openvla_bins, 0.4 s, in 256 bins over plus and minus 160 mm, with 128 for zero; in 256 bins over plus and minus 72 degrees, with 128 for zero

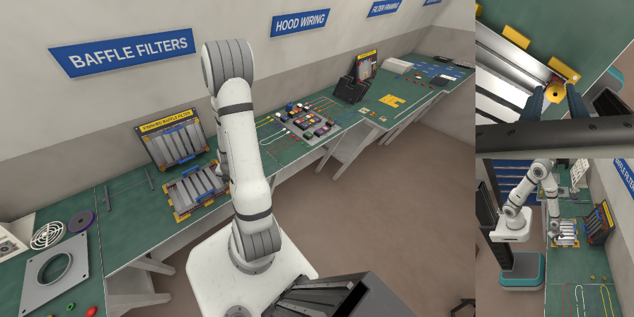R -46 127 828, 0 64 77, 96 22 -18, 33. Base. Camera 769, 0 -64 -77

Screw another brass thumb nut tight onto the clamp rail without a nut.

129 128 128 128 146 150 49 128 128 128
